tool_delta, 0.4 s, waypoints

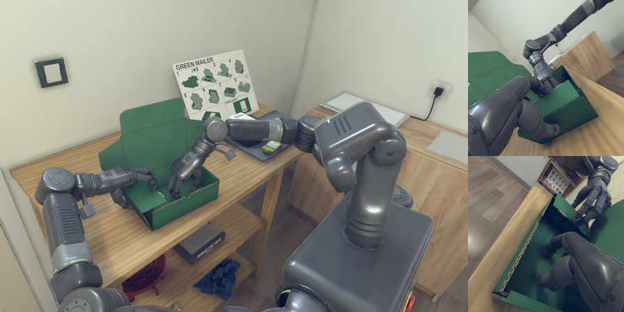R -90 653 734, -3 100 2, -77 -1 -64, 42, tips 15 19 124, 23 75 125, 6 75 125, -10 41 67, -21 39 60. L -205 597 648, 39 85 35, -63 53 -57, 67, tips 15 -5 124, 24 -87 125, 6 -87 125, -10 -41 66, -21 -39 59. Base. Camera 1531, 5 56 82, 100 -9 0

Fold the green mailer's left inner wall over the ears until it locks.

R501500509499501500498t501501501i500500500m500500500r500500500l500500500 L500487507497501502503t501502500i500499500m500499500r500500499l500500500
